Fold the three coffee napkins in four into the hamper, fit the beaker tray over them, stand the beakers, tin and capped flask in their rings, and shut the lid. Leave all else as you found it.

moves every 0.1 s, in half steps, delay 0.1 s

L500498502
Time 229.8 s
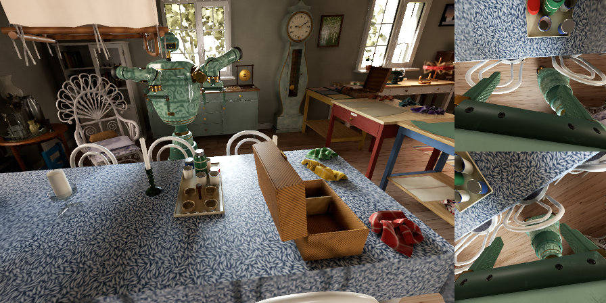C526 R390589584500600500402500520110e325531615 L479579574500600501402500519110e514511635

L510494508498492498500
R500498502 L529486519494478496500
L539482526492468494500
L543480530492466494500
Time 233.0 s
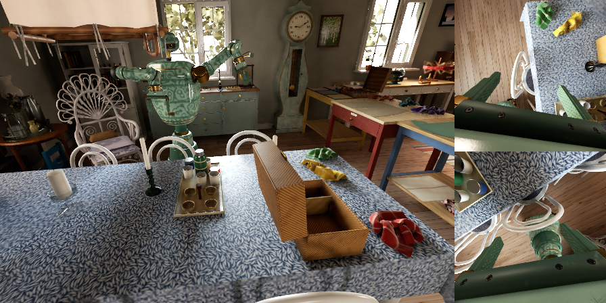C526 R389589584500600500402500520110e324531615 L532555609540591490473501404110e514500688

R455492518500496500500 L429516485508532504500e509508486
R457492518500496500500 L429518485508532504500e513512481
R459494518 L431518485508532506500
R459494516500496500500 L431518485508532506500
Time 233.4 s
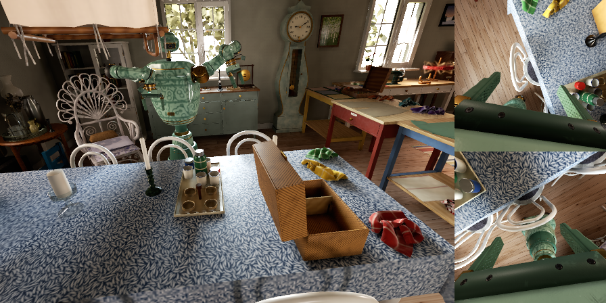C526 R380587588500600500401500517110e315530617 L517558606535593487451506413110e515502684

R457494516 L431516485508532506500
R457494518502496502500 L429516485508532506500e514512465
R459494518 L431516485508532506500
R461492516500496500500 L431516485508532506500
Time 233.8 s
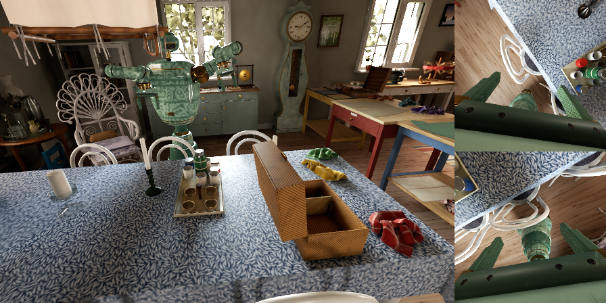C526 R370586592500600500401500514110e305529620 L502562603528595485432509428110e517503677

R459492516500496500500 L431516485506532506500
R457492518 L429516485506532506500e510514450
R457494518500498500500 L431516487508532506500e507514444
R459494516500496500500 L431518487508532506500e501510440
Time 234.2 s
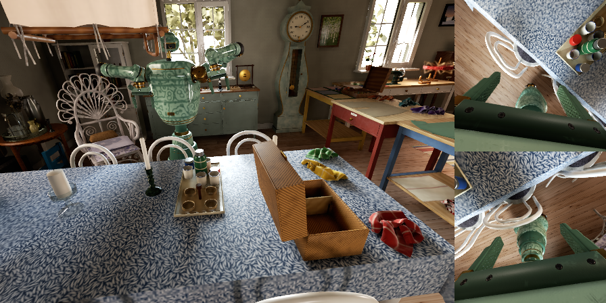C526 R362585595500600500401500512110e297527624 L487565600521597485416510446110e519504667

R459494516 L431518485508532506500e495504440
R457494518502496502500 L431516485508534506500e487498441
R457494518 L429516485508534506500e483494441
R459492518500496500500 L429516487506532506500e477490441
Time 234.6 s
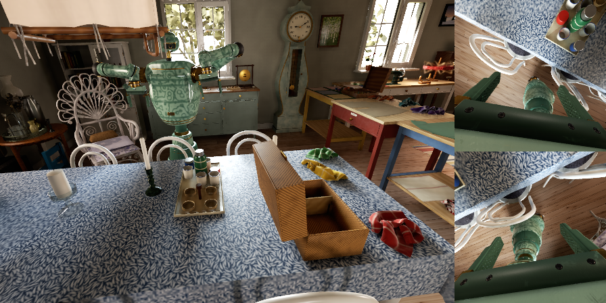C526 R351583599500600500400500509110e287526631 L470570596514598488404510472110e516504651

R459492518500496500500 L429516487506532506500e471486443
R457494518 L431514487508532506500e465484443
R457494516500498500500 L431516487508532506500e463486444
R459494516500496500500 L431516485506532506500e461490444
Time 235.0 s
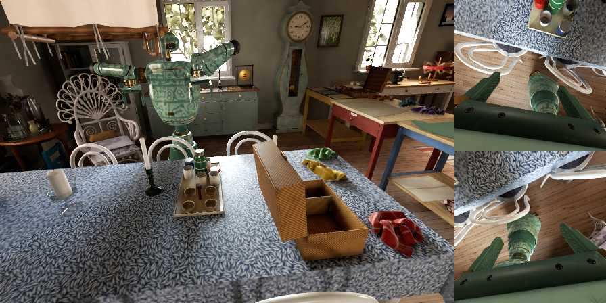C526 R342582603500600500400500507110e279526638 L455573594508599491400508496110e509500638

R459494518500496502500 L431516487506532506500
R459492518500496502500 L431516487508532506500
R459492516500496500500 L429514487508532506500
R459494516502496500500 L429514485508532506500
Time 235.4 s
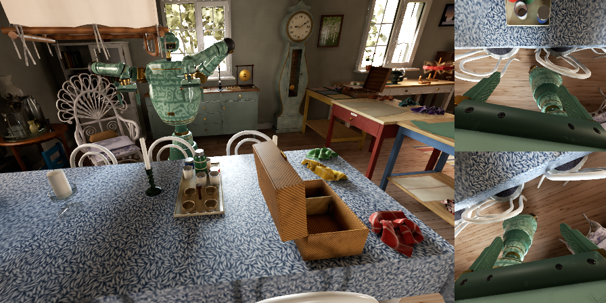C526 R333581606500600499400500503110e272526645 L441577591503600496402504520110e498498627

R459494518 L431516487508532506500e460514446
R469494513500498500500 L450512490504524506500e476522457
L478506495502512504500
hold
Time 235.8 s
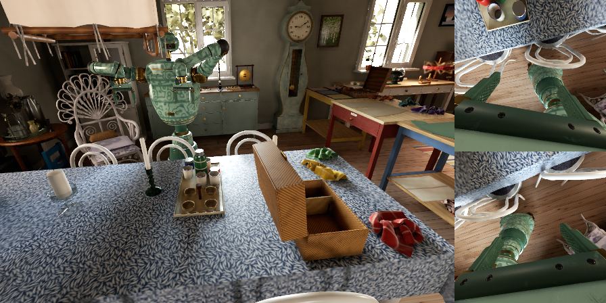C526 R327580609501600499400501502110e268526651 L430579589500600500407500536110e492500618

hold
hold
hold
hold
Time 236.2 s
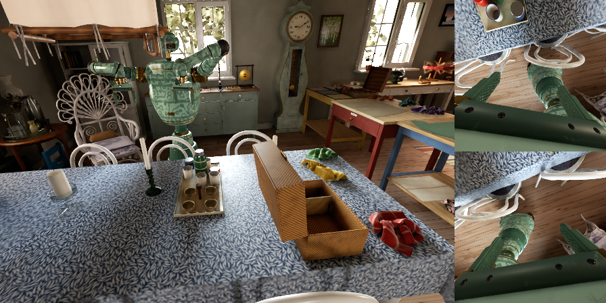C526 R327580609500600500400500502110e268526651 L430580589500600500407500536110e492501618

B500501500
B499504500
B498506500
B497508500
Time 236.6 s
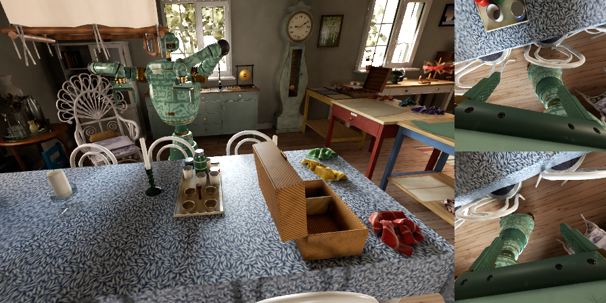C526 R328580609500600500400500502110e270526651 L432580589500600500407500536110e494501618

B496511500
B496513500
B495515500
B494518500
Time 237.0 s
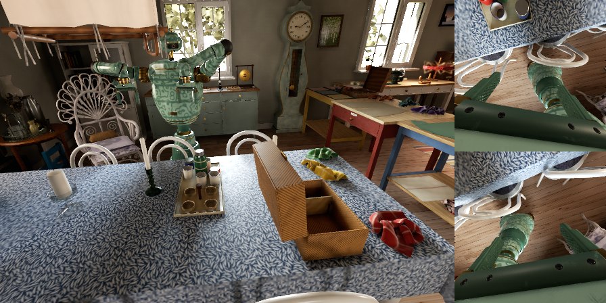C526 R334580610500600500400500502110e275526652 L437580590500600500407500536110e499501619

B494520500
B493522500
B492525500
B491527500
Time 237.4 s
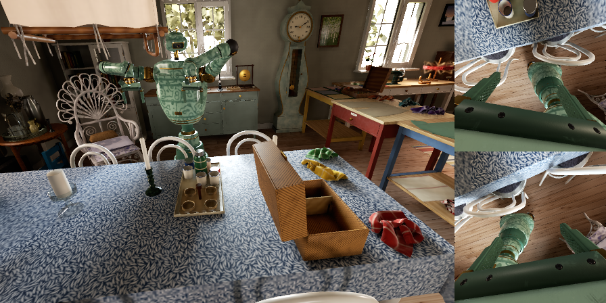C526 R343580611500600500400500502110e282526653 L446580591500600500407500536110e506501620

B491529500
B490531500
B490532500
B489534500
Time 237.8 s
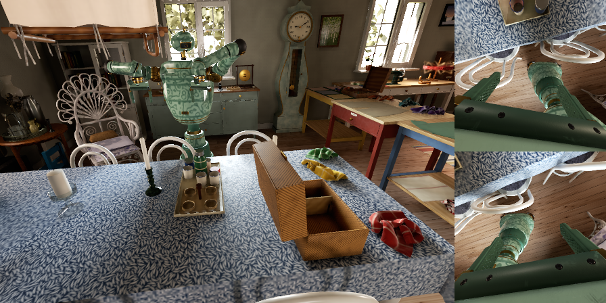C526 R356580612500600500400500502110e295526654 L459580593500600500407500536110e519501621

B488536500
B488538499
B488540499
B487542500
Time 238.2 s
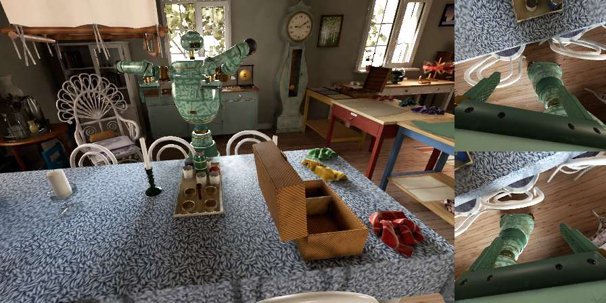C526 R372580615500600500400500502110e311526656 L475580595500600500407500537110e535501623

B486543500
B486544500
L500498502 B485545500
B485547500
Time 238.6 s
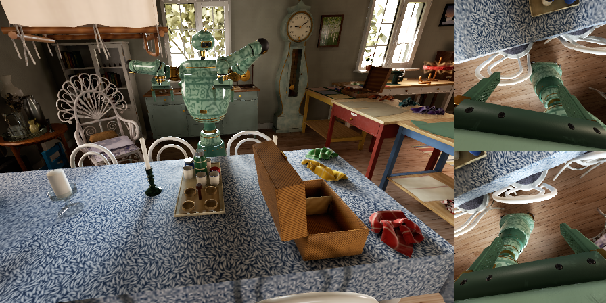C526 R392580617500600500400500502110e331526659 L495580597500600500407500537110e554501625

B485548500
B484549500
B484550500
B484551500
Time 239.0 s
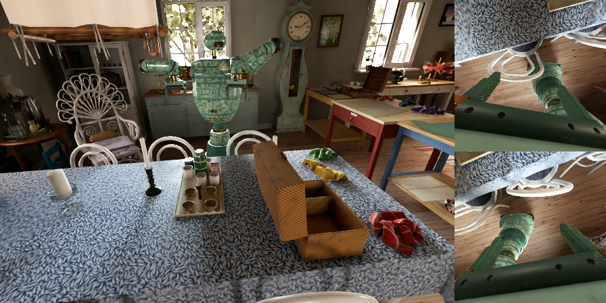C526 R416580620500600500400500502110e358526662 L519579600500600500407500537110e582501629

B483552500
B483552500
B483552499
B483553499
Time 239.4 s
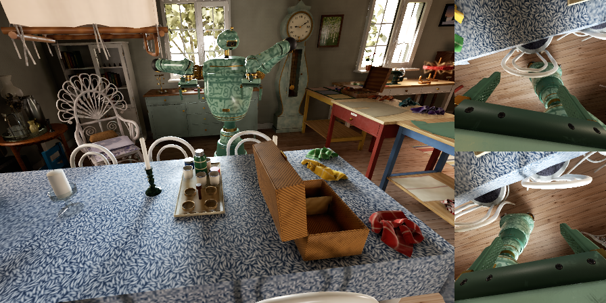C526 R437580622500600500400500502110e375526664 L540579602500600500407500537110e599501631

B483553500
B483553500
B483554500
B483554500
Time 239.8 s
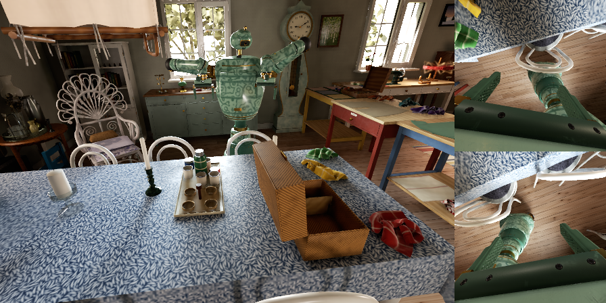C526 R464580625500600500400500502110e405526668 L567579605500600500407500537110e629501634

B483553500
B483553500
B483553500
B483552500
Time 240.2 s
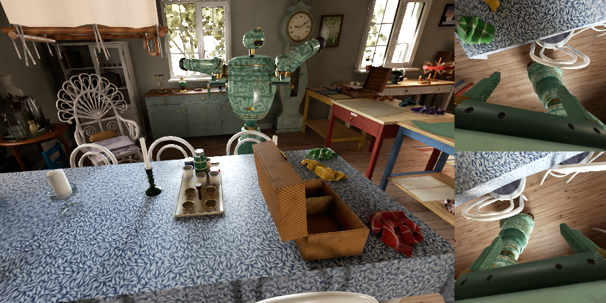C526 R485580628500600500400500502110e423526670 L588579608500600500407500537110e647501636

B484552500
B484551499
B484550499
B484549500
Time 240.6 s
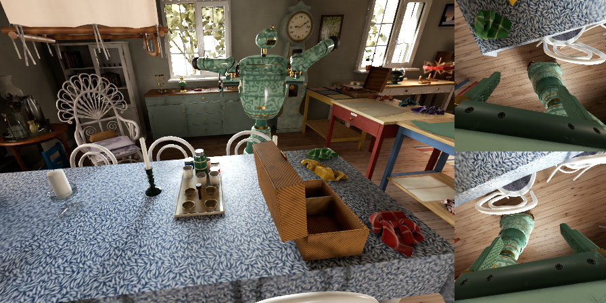C526 R511580631500600500400500502110e452526673 L614580610500600500407500537110e676501639

B485548500
B485547500
B485546500
B485545500
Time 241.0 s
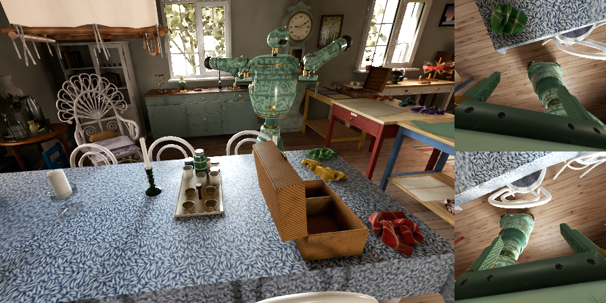C526 R532580633500600500400500502110e473526676 L635580613500600500407500537110e697501642

B486544500
B487542500
B487540500
B488539500
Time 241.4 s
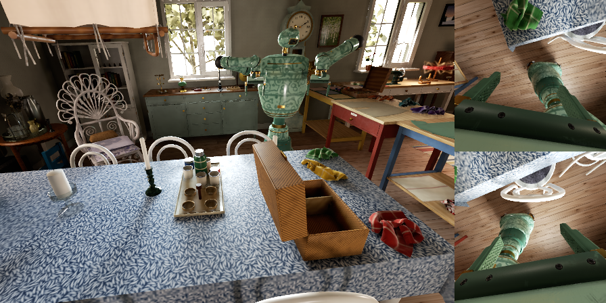C526 R551580635500600500400500502110e492526678 L654580615500600500407500537110e716501644

B488537500
B489535500
B489533500
B490532499
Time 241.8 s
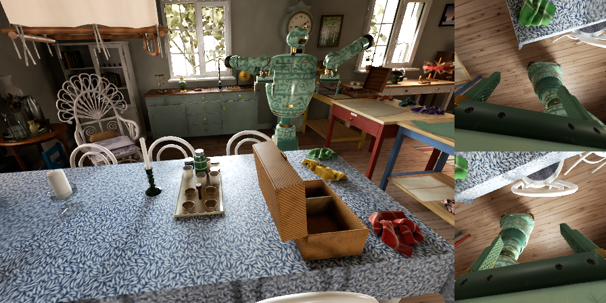C526 R565580637500600500400500502110e505526679 L668579617500600500407500537110e728501645

B491530499
B491527500
B492525500
B493523500
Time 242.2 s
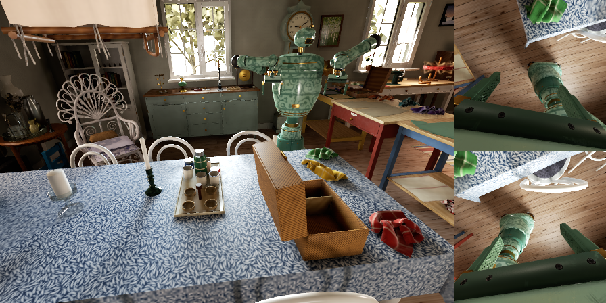C526 R579580639500600500400500502110e521526681 L682579618500600500407500537110e745501647

B493521500
B494519500
B495516500
B495514500
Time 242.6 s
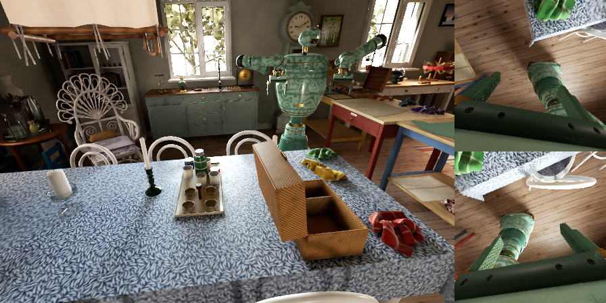C526 R587580640500600500400500502110e528526682 L690579619500600500407500537110e751501648

B496512500
B497509500
B498506500
B499504500
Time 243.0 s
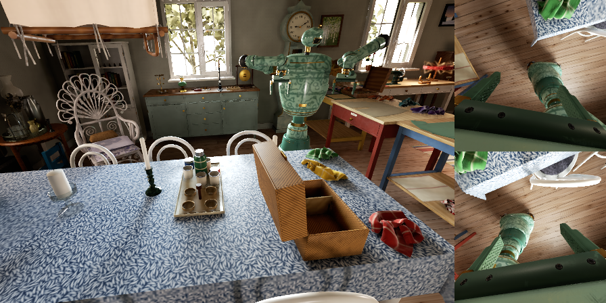C526 R592580640500600500400500502110e534526683 L695580620500600500407500537110e757501649

B499502500
B499503498
B499506495
B498511490
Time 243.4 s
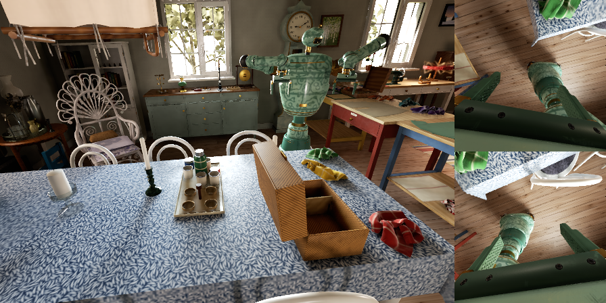C526 R593580641500600500400500503110e535526684 L696579620500600500407500538110e759501648

B497516485
B497521481
B496526477
B495531472
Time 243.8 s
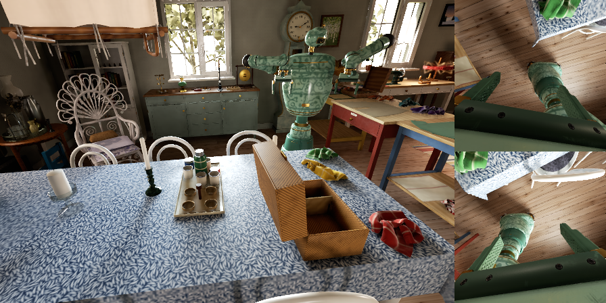C526 R598580644500600500400500508110e542526690 L699579618500600500410500543110e763501642

B495535468
B494539465
B494542462
B494545459
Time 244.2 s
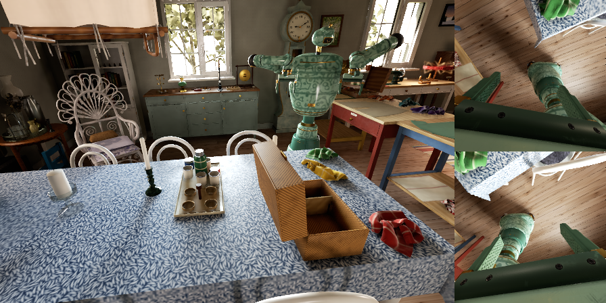C526 R605580649500600500401500517110e552526699 L704579614500600500414500550110e769501634

B493548457
B493551455
B493553453
B492554451
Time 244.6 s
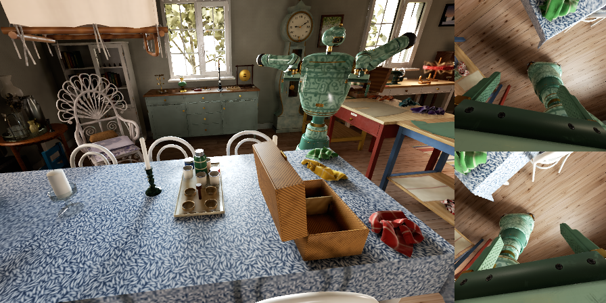C526 R617580656500600500405500530110e570526711 L710579607500600500421500561110e777501619

B492554451
B493555451
B493555451
B493554452
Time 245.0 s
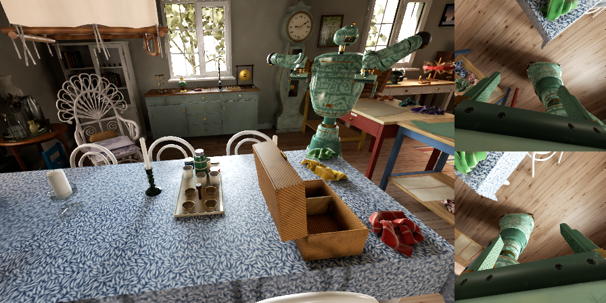C526 R631580661500600499410500544110e592526722 L716579599500600500431500572110e784501601

B493552453
B493550454
B493548456
B493546459
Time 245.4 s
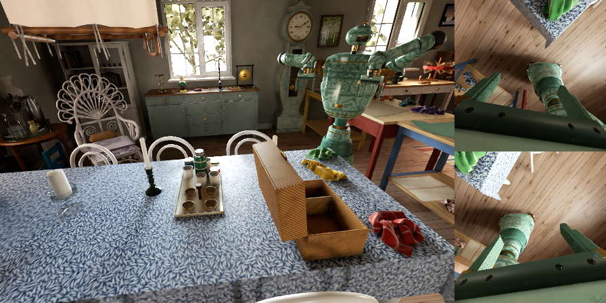C526 R645580663500600500417500556110e616526730 L720579591500600500442500581110e788501583

B493543462
B494539465
B495535468
B495531472
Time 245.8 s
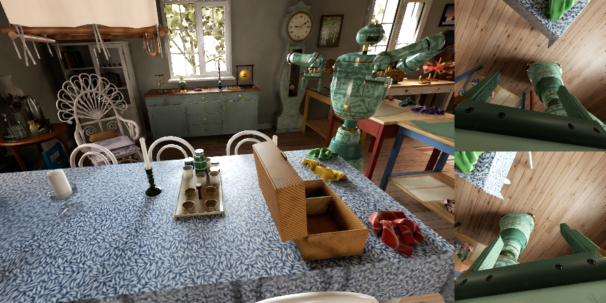C526 R656580664500600500424500565110e635526734 L723579583500600500451500587110e790501568

B496527476
B497522480
B497517485
B498512490
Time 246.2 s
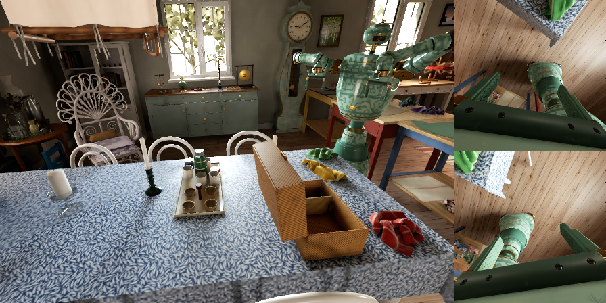C526 R664580664500600500429500570110e650526735 L725580578500600500458500591110e789501557

B499506494
hold
hold
hold
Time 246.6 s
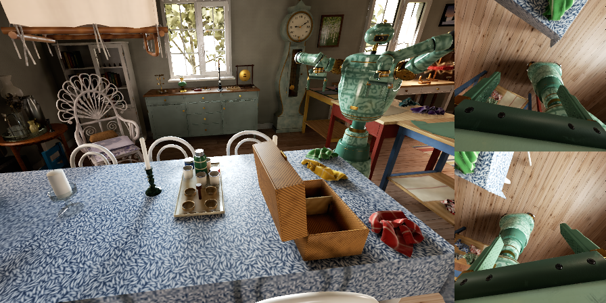C526 R664580664500600500430500571110e652526735 L724579578500600500459500591110e789501555

hold
hold
B501503499
B503508496
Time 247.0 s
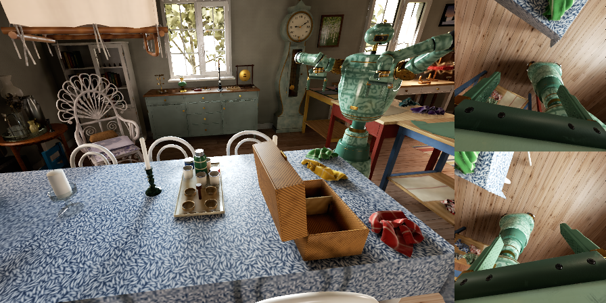C526 R665580664500600500429500571110e652526735 L724579578500600500459500591110e789501555

B505514493
B508520491
B510526488
B512531485
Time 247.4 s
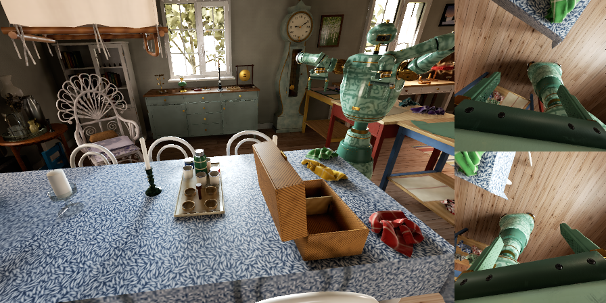C526 R666580659500600499431500572110e654526732 L724579572500600500461500592110e788501549

B515537483
B517542481
B519547479
B521551476
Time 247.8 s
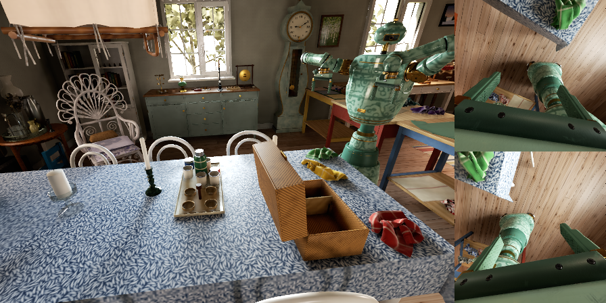C526 R669580645500600499436500577110e663526717 L722579555500600500466500594110e785501527

B522555474
B524559473
B525562472
B526564470
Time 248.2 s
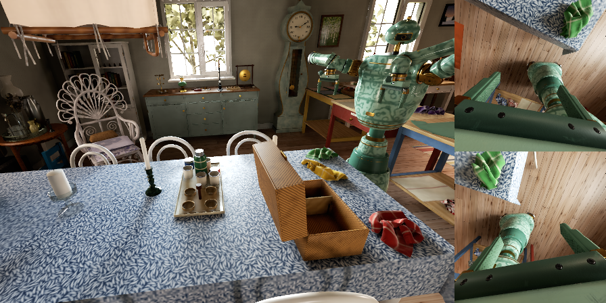C526 R672580630500600499441500581110e669526705 L718579536500600500473500596110e780501507

B527566469
B528567469
B528568469
B528568469
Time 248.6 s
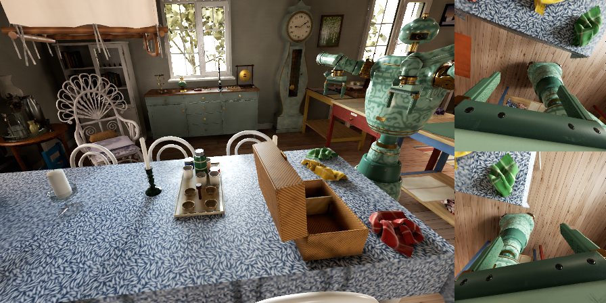C526 R675580609500600500449500586110e678526684 L712579511500600500482500598110e770501477

B528568468
B528568469
B527566470
B526564470
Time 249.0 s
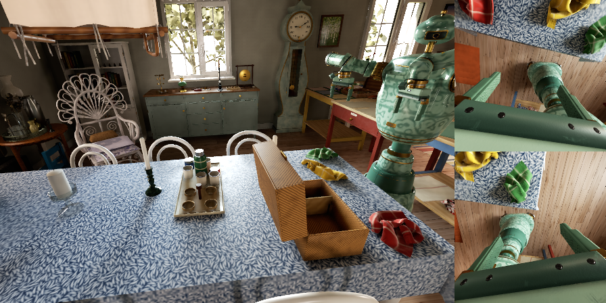C526 R675580587500600500457500590110e686526661 L703579486500600500491500600110e758501447

B525561471
B524558473
B523555475
B521552476
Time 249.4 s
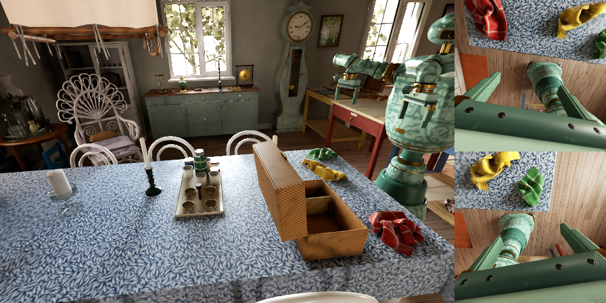C526 R673580568500600500465500594110e690526641 L692579465500600500500500600110e744501421

B519547478
B517542481
B514537483
B512531485
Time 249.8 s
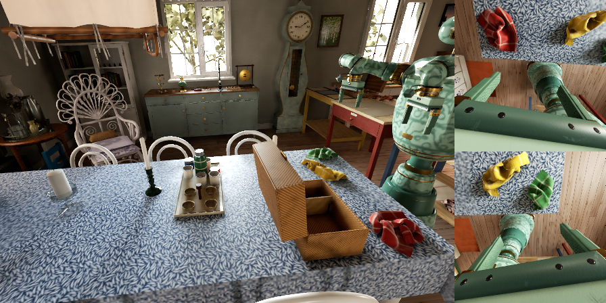C526 R671580554500600500471500596110e693526624 L683580450500600500506500600110e731501401

B510526488
B508520491
B506514494
B503508497
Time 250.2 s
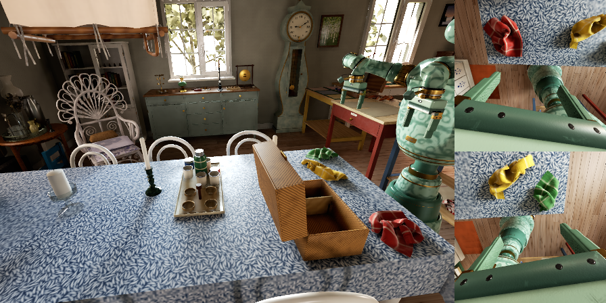C526 R669580546500600500474500597110e694526614 L678580441500600500510500600110e723501390

hold
hold
hold
hold
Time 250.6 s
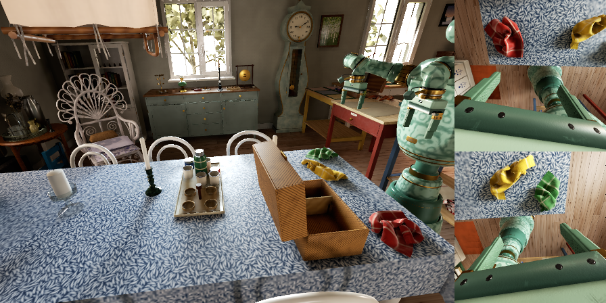C526 R669580546500600500475500597110e694526614 L678579441500600500510500600110e723501389

hold
hold
hold
hold
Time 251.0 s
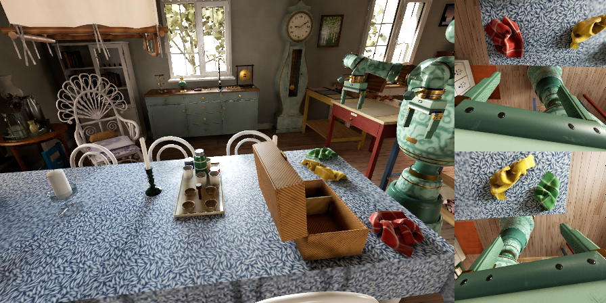C526 R669580546500600500475500597110e694526614 L678579441500600500510500600110e723501389

R502500496498502498500
R504500492496504496500
R505502486492506494500e500502502
R507502480488508493500e500504502
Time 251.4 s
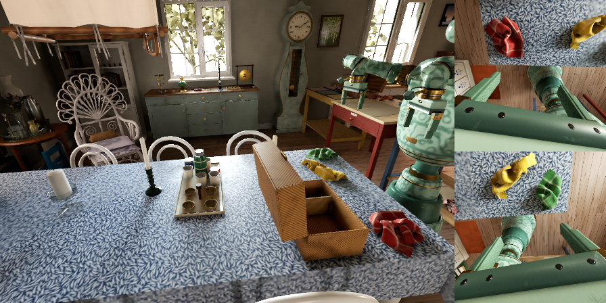C526 R670580544502600497476503597110e694526614 L678579441500600500510500600110e723501389

R509502472484512491500e500504502
R510502465479516487500e500506502
R510498458475520485500e500506502
R512494451471524481500e500508502
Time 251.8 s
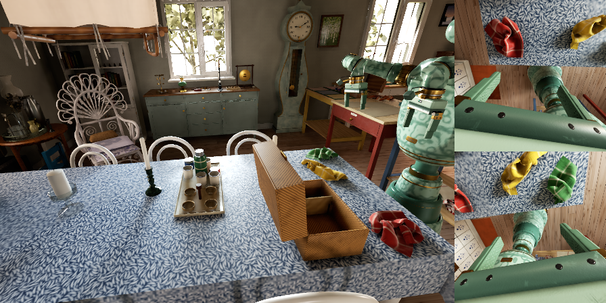C526 R671580538509598484487517598110e693527614 L678579441500600500510500600110e723501389

R512490445469530475500e500514506
R509484440465536472500e500514504
R503476434463540468500e500514504
R497466430460546464500e500514504 Le500502500
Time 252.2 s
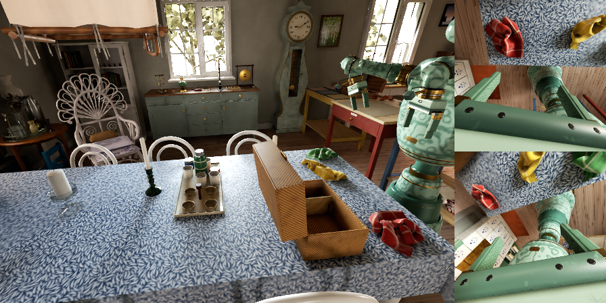C526 R673578525519589458515540591110e693529614 L678579441500600500510500600110e723500389

R487456429456552458500e500516506
R473446431454558452500e500516506
R455438436454564446500e500518504
R435434445453568438500e498520502
